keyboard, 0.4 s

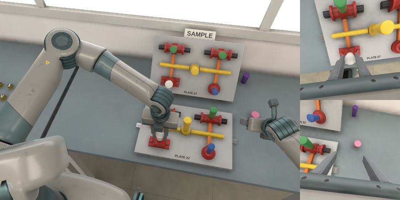R 410 857 461, 10 83 55, 98 0 -18, 90. L 19 871 416, 0 100 0, 98 0 -19, 34. Base. Camera 964, -2 83 56, 100 2 0

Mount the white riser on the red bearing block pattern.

L> a1 f2 x34
